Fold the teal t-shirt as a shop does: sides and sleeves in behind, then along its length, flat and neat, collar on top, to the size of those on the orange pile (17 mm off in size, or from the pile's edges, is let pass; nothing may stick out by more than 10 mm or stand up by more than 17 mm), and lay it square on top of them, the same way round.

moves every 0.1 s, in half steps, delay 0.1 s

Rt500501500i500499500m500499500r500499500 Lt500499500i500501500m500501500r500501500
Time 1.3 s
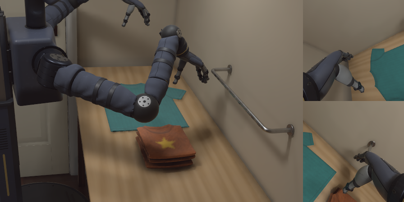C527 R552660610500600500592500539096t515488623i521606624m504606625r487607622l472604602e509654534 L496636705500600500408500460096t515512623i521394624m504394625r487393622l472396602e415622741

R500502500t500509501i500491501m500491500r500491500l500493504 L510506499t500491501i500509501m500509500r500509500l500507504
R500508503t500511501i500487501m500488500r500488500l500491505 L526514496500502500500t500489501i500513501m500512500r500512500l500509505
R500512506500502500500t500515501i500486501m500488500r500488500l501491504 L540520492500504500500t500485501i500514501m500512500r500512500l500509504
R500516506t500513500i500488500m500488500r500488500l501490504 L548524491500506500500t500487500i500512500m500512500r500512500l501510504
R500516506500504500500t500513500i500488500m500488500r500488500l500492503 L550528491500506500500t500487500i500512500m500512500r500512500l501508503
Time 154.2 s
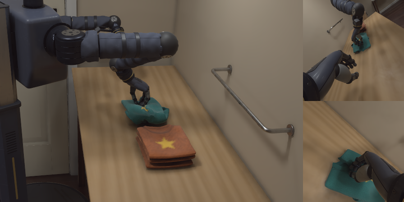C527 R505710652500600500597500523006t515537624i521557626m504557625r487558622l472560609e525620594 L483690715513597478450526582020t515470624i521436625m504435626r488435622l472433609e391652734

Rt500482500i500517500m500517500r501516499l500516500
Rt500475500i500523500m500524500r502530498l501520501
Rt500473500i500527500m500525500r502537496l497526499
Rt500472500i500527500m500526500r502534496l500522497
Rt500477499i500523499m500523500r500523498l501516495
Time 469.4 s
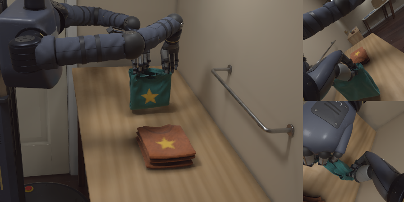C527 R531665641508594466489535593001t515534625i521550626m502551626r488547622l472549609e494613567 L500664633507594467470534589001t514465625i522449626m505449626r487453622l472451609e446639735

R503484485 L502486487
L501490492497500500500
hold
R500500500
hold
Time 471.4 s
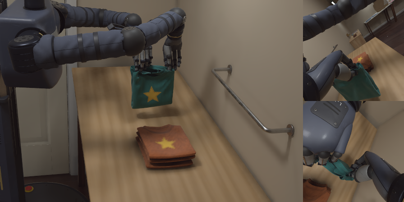C527 R533658631509592462489538592001t515534625i521550626m502551626r488547622l472549609e495608560 L502657623509592463471538588001t514464625i522449626m505449626r487453622l472451609e454639730

R507478459 L506480461499500498500
R509478458497500500500 L509480458
R509480455 L509482455497500500500
R508482454 L508484454e535492473
R510484450497500500500e497486466 L509484452496498498500
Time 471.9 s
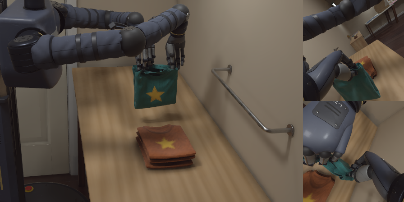C527 R535652620509591461489540591001t515534625i521550626m502551626r488547622l472549609e495605551 L504652612509592461471540587001t514464625i522449626m505449626r487453622l472451609e464639722

R510488447e496486464 L510486450
R510490447497500500500 L510490447
R511492446 L511494446497500500500
R514494443497500500500 L513494444
R513496441 L511496443
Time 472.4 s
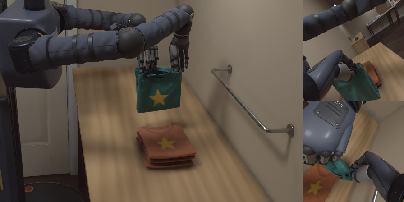C527 R538649606510591459489542590001t515534625i521550626m502551626r488547622l472549609e494603541 L507649598510591459471542586001t514464625i522449626m505448626r487453622l472451609e473638712

R512498440497500500500 L510498441497500497500
R512500440 L512500440
R512500440497500500500e490498461 L512500440497500500500
R513500439e490494464 L512500440497500500500
R513500439497500500500 L513500441496500498500
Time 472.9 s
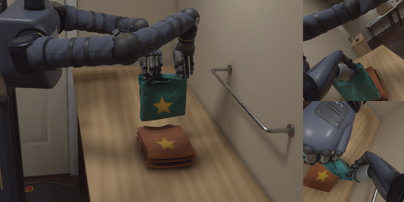C527 R542649590510590457490544589001t515534625i521550626m502551626r488547622l472549609e492604530 L510649582510590458471543585001t514464625i522449626m505448626r487453622l472451609e482639698

R512502440497500500500 L513500441
R513500441497500500500 L513500441
R514498443497500500500 L513498441497500500500
R514498443496500498500 L511498443496500498500
R513500444 L513498444496498498500
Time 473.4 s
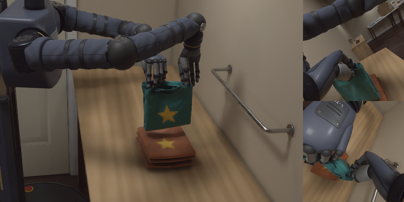C527 R545649574510589455490546588001t515534625i521550626m502551626r488547622l472549609e489604522 L514649566510589456471545585001t514464625i522449626m505448626r487453622l472451609e487639683

R513500444497500500500e488496476 L513500444
R513500444497500500500 L513500444496500498500
R513498444 L511500446e506494452
R511502446497500500500 L511504446
R513504447496500498500 L511504446497500500500
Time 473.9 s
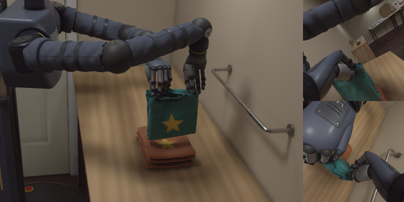C527 R549649558511588453490548587001t515534625i521550626m502551626r488547622l472549609e487604515 L518649551511588453472548583001t514464625i522448626m505448626r487453622l472451609e490639669

R513508447 L513506447
R513510447497500500500 L513508447496498498500e501488455
R513512447 L511512448e502478456
R512514450497500500500 L510514450e502470456
R511516454 L511518454499500498500e499476459
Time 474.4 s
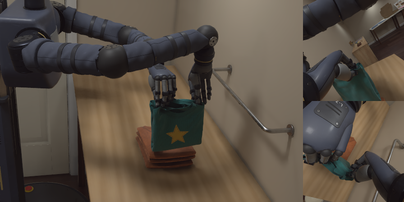C527 R553651544511587451490550586001t515534625i521550626m502551626r488547622l472549609e485606510 L521651536511587452471550582001t514464625i522448626m505448627r487453622l472451609e490636656

R507520459497500500500 L510520460e497480463
R506524471 L506524471497500500500e498484473
R506528479497500500500 L504526480496500498500e497500481
R504530489 L504528489e495514491
R500532497497500497500 L500532497497500500500e496524495
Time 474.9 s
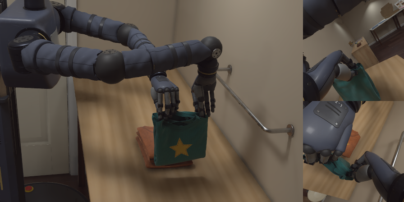C527 R555657534511586450490551585001t515534625i521550625m502551626r488547622l472549609e484609508 L523657526512586450472551581001t514464625i522448626m505448627r487453622l472451609e490632647

R498530501 L498532501e497522503
R498528504 L498528504497500500500e498518504
R498516504 L500518503
R500506503
hold
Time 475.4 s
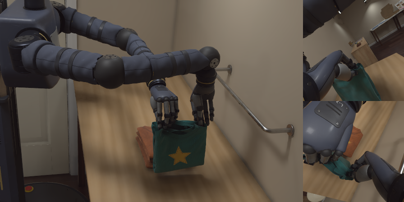C527 R555665534512585449491552585001t515534625i521550625m502551626r488547622l472549609e483612507 L523664526512585449472553580001t514464625i522448626m505448627r487453622l472451609e489636647

hold
hold
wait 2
R500498500498500501500
hold
R498500504 L498500504
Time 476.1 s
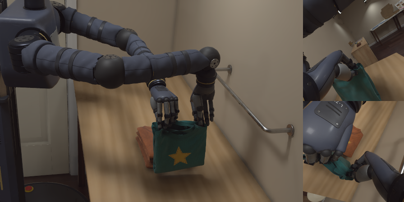C527 R555665534512585448491553585001t515534625i521550625m502551626r488547622l472549609e484612507 L523665526512585449472553580001t514464625i522448626m505448627r487453622l472451609e489636647

R496500511497500500500 L496500511
R496502517 L494500518499500498500
R496502520497500500500 L494502521
R495504522497500500500 L493504522497500500500
R494504524497500500500 L494504524
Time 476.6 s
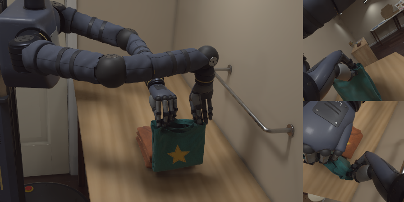C527 R554665537512584447491554583001t515534625i521550625m502551626r488547622l472549609e484612508 L522665530513584448473553580001t514464625i522448626m505448627r487453622l472451609e489637651

R492504525497500500500 L492504525497500500500
R492504528496500498500 L494504526
R494504529496500498500 L494504529497500500500
R494504529496500498500 L492504531497500500500
R493506532496500498500e507492515 L492506531497500500500
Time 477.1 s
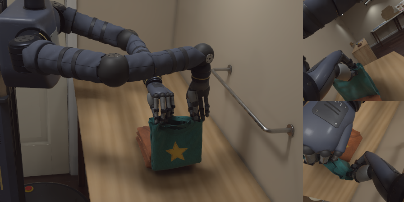C527 R552666544513582444491557582001t515534625i521550625m502551626r488547622l472549609e485612510 L521666537513583446473555579001t514464624i522448626m505448627r487453622l472451609e489641659

R492506533494500500500 L492506531497500500500
R492504533494500500500 L490506532496500498500
R492506533494500500500 L490506535496500498500
R492508533494500500500 L493508535
R490510535493500498500 L492510533497500500500
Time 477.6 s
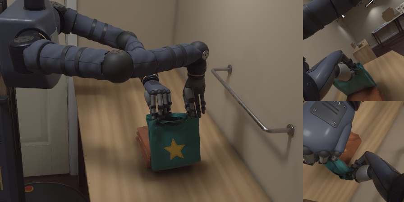C527 R550668553513579440492561579001t515534625i521550625m502551626r488547622l472549609e488611515 L519668546514581443473558577001t514464624i522448626m505448627r487453622l472451609e488646668

R490512535493498498500 L492512533494500500500
R493512535493498498500 L492512533
R493514532493500498500 L492514533496500498500
R492518533493500498500 L490516532496502498500
R490520532493500498500 L492520531496502498500
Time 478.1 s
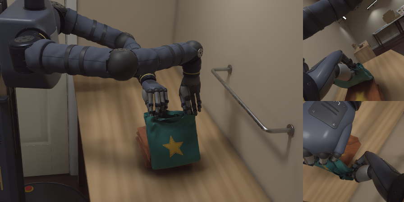C527 R548672562515575435493566574001t515534625i521550625m502551626r488547622l472549609e490612520 L517671554515579440473561574001t514464624i522448626m505448627r487453622l472451609e485651678

R492520531493500498500e509500526 L494520529494500500500
R494522529493500498500 L494522529
R494520529493500498500 L492520528497500500500
R494522529493500498500t507548472 L492522528496500498500
R494522526493500498500 L492524528
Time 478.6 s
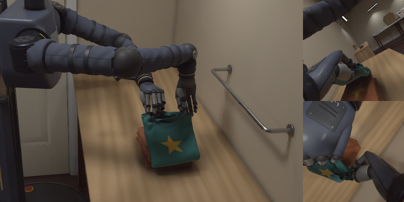C527 R546677570516570430494571570001t515534625i521550625m502551626r488547622l472549609e493613527 L515677562515577437474564572001t514464624i522448626m505448627r487453622l472451609e481654686

R494522526493500498500 L494522526497500500500
R495520525493500498500 L494520524494500500500
R494520524493500498500 L493520522
R493520522493500498500 L494520524497500500500
R494518521 L494518521
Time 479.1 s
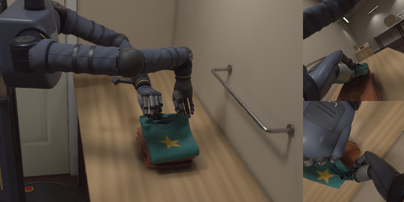C527 R545683576517565426495576565001t515534625i521550625m502550626r488547622l472549609e495616535 L513682569516574435474567570001t514464624i522448626m505448627r487453622l472451609e478657692

R494516521496500498500 L496516520497500500500
R496516520494500500500 L494516518
R496516517494498500500 L496516517497500500500
R497512515496498498500 L497512515
R496510514496500498500 L496512514499500498500
